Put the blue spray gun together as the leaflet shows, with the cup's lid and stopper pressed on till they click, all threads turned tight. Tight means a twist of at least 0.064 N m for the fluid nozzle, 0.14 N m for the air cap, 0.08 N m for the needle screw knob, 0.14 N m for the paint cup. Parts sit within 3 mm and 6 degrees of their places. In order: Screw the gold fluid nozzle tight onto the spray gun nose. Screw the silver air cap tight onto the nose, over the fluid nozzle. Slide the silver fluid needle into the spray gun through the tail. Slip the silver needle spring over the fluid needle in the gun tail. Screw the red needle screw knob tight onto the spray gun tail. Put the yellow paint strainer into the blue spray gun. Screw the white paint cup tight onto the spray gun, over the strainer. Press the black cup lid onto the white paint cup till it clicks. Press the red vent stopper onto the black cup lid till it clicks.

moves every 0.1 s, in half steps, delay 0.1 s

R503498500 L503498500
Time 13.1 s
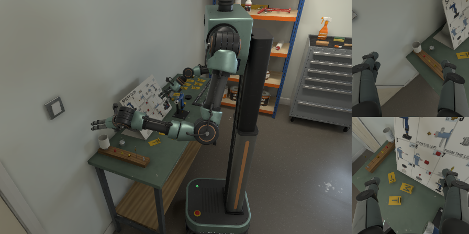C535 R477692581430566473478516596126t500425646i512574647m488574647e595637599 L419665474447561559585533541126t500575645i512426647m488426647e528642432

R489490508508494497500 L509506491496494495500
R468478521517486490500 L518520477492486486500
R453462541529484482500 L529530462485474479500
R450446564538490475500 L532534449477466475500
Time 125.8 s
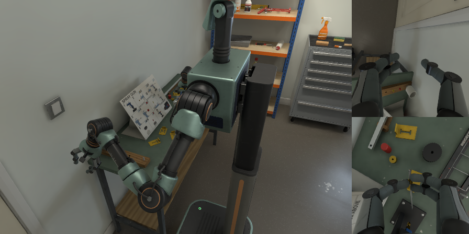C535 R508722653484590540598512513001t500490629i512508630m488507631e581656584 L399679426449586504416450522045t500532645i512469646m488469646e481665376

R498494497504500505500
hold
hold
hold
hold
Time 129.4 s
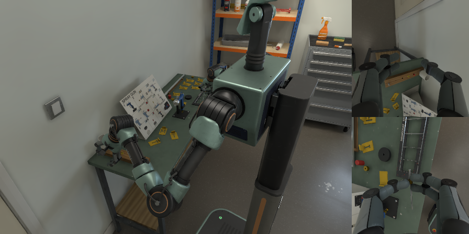C535 R549715645480591536593529479001t500490629i512508631m488507631e610659558 L420680437451586514422450538045t500532645i512469646m488469646e489665371

R414470525479512518500
R421466513475510520500
R420462502475506523500
R439470485483502517500
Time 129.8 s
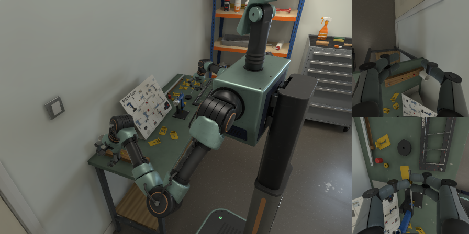C535 R529709649469593522586537466001t500490629i512508631m488507631e586649565 L420680437451586514423450538045t500532645i512469646m488469646e489665370

R460480472491502511500
R481490467
R489494471
R496498481
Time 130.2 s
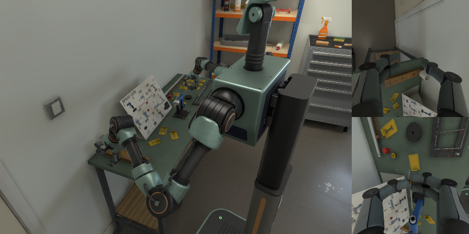C535 R521705644463591517583541463001t500490629i512508631m488507631e581646565 L420680437451586514422450538045t500532645i512469646m488469646e489665370

hold
hold
hold
R497494485
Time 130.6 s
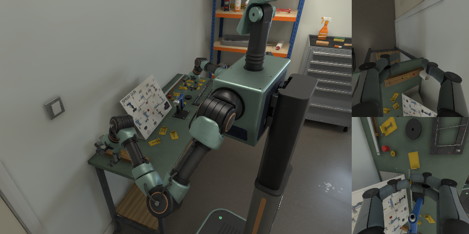C535 R520706643463591517583541463001t500490629i512508631m488507631e582649564 L420680437451586514422450538045t500532645i512469646m488469646e489665370

R492492471500502500500
R489496464
R487498465
R487498465
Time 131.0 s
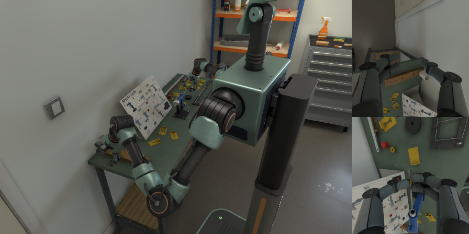C535 R518705638463591517583541462001t500490629i512508631m488507631e584652562 L420679437451586514423450538045t500532645i512469646m488469646e489665370

R488498467
R488498467
R488498467
R489496471
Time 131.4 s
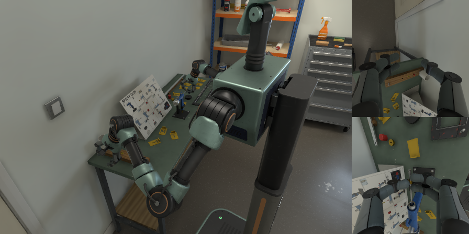C535 R515705631463591517583541462001t500490629i512508631m488507631e586657559 L420680437451586514422450538045t500532645i512469646m488469646e489665370

R490498475
R492498479i500496498m500497499
R494498478
R494498478
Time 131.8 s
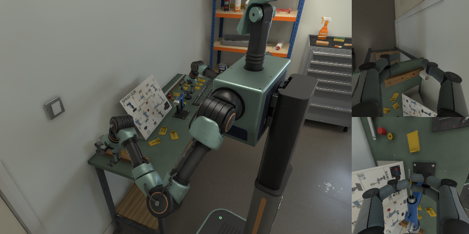C535 R513705626463591517583541462001t500490629i512508631m488507631e586660556 L420680437451586514422450538045t500532645i512469646m488469646e489665370

R493498480
R496498488
hold
hold
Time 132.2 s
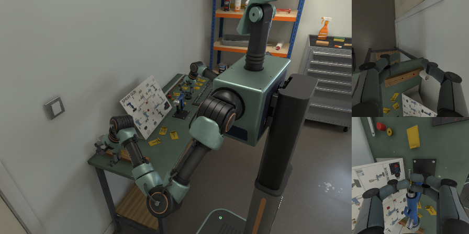C535 R511705623463591517583541462001t500490629i512508631m488507631e586661555 L420680437451586514423450538045t500532645i512469646m488469646e489665370

hold
R502498499500502500500t500503498i500498499m500498500
Rt500500501i500499500m500499500
R502498499500502500500t500498500i500502500m500502500
Rt500497500i500503500m500503500
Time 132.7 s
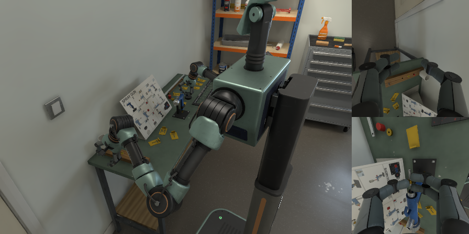C535 R511705623463591517583541461001t500489629i512508631m488507631e586662555 L420680437451586514422450538045t500532645i512469646m488469646e489665370

Rt500495500i500505500m500505500
Rt500491501i500511500m500511500
Rt500493500i500509499
R503498500
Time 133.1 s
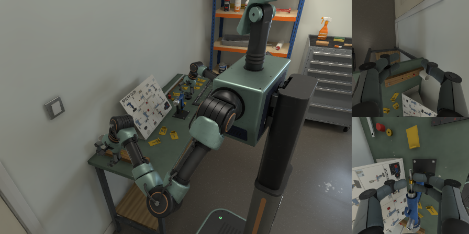C535 R511705623463591517582541461015t500483630i512515631m488514631e586662554 L420680437451586514422450538045t500532645i512469646m488469646e489665370

R509498516
R516498533501498502500
R521498542
R522498544
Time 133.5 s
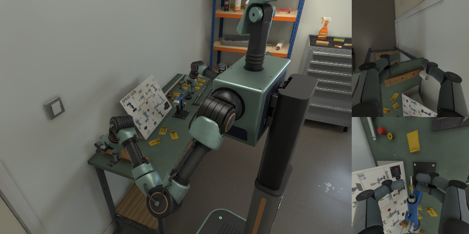C535 R513705627463591517583541461022t500480629i512519630m488519631e586660556 L420680437451586515422450538045t500532645i512469646m488469646e489665370

R516496543
R507494540
R491494529
R479494518502500499500
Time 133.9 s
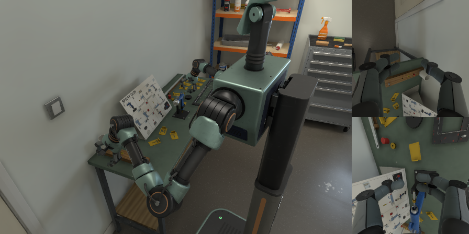C535 R516705636463591517583541461022t500480629i512519630m488519631e584654561 L420679437451586514423450538045t500532645i512469646m488469646e489665370

R481496501
R489496488
R495498479
R493498473
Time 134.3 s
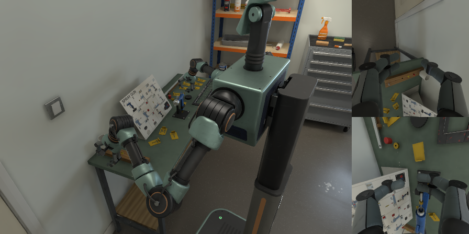C535 R512704637463591518583541462022t500480629i512519630m488519631e579651561 L420680437451586514422450538045t500532645i512469646m488469646e489665370

R492498471
R490496473
R488494474
R491496474
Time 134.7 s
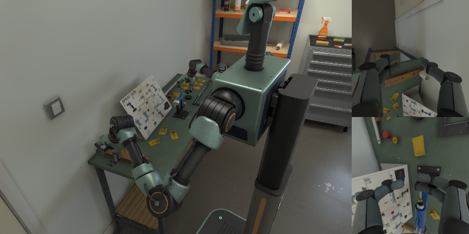C535 R509704631463591518583541462022t500480629i512519630m488519631e580655559 L420680437451586514423450538045t500532645i512469646m488469646e489665370

R492496476
R493496480
hold
hold
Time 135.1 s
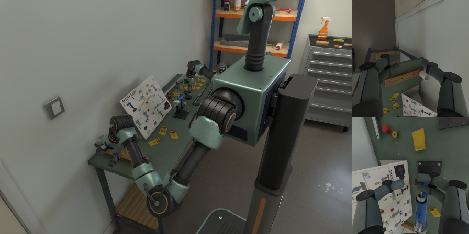C535 R507704627463591518583541462022t500480629i512519630m488519631e581658556 L420680437451586514422450538045t500532645i512469646m488469646e489665370

hold
hold
R510496517
R518494534502498499500
R517484540509490496500
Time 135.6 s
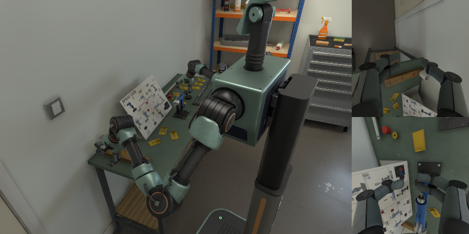C535 R508704629463591518583541462022t500480629i512519630m488519631e580657557 L420680437451586515422450538045t500532645i512469646m488469646e489665370

R507470527519480491500
R495448506528468484500
R484432485536458479500
R479424464538452477500
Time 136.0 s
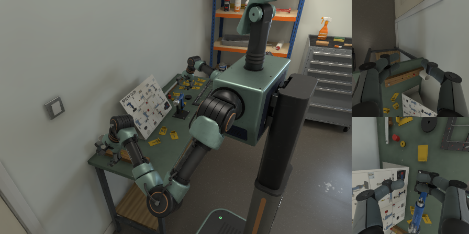C535 R509696634467591525591538484022t500480629i512519630m488519631e579654559 L420679437451586514423450538045t500532645i512469646m488469646e489665370

R480424453536448479500
R480428453530448480500
R485438459523454484500
R489450468517464485500
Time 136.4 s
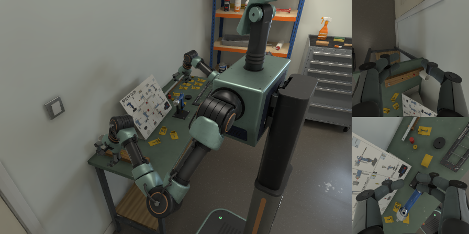C535 R504681625469588536594522525022t500480629i512519630m488519631e577658554 L420680437451586514422450538045t500532645i512469646m488469646e489665370

R495462479513474491500
R499478488506486495500
R502490496503496498500
hold
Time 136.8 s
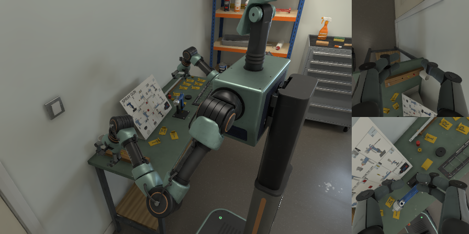C535 R503675622469587538590514542022t500480629i512519630m488519631e575659553 L420680437451586514422450538045t500532645i512469646m488469646e489665370

hold
Rt500500501
Rt500494507i500506507m500506506
Rt500477516i500523516m500523515
Rt500461517i500542517m500542516
Rt500457510i500547509m500547509
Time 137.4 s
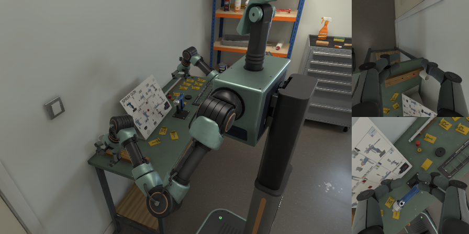C535 R503675622469587538590513541037t500473637i512526638m488526638e575659553 L420680437451586514422450538045t500532645i512469646m488469646e489665370

Rt500468501i500533501
Rt500481497i500517497m500517498
Rt500491498
Ri500502499
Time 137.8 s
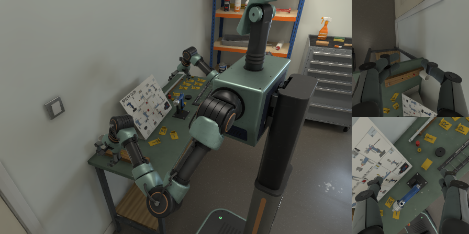C535 R503675622469587538590514541126t500429646i512572647m488572647e575659553 L420680437451586514422450538045t500532645i512469646m488469646e489665370

B500501500
B497507504
B492518512
B486532520
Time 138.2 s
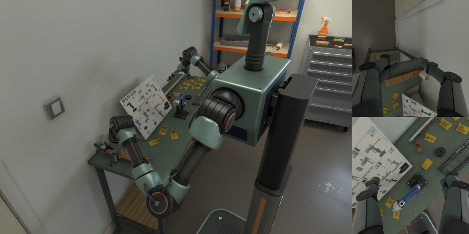C535 R502675621469587538590514542126t500425646i512574646m488574647e574659552 L420679436451586514422450538045t500532645i512469646m488469646e489665369

B481543527
B476551532
B474555535
B474557535
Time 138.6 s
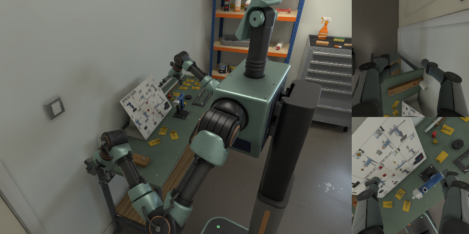C535 R485675597466587535587514548126t500425646i512574646m488574647e563659533 L417680406450586511420450532045t500532645i512469646m488469646e491664344

B475555535
B477549531
B482539525
B487529519
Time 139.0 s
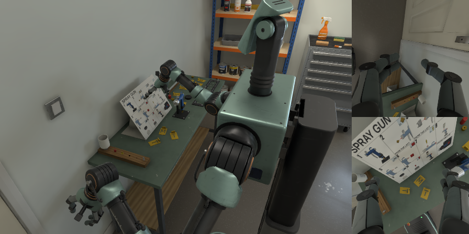C535 R466674561463587532581513557126t500425646i512574646m488574647e549659507 L417680364450586506417450524045t500532645i512469646m488469646e497665312

B493515511
hold
hold
hold
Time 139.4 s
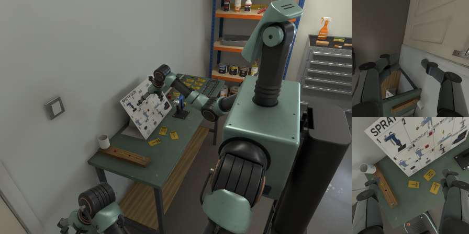C535 R460674548462587531579513560126t500425646i512574646m488574647e545659497 L418680349449586504416450521045t500532645i512469646m488469646e500666301

hold
hold
hold
hold
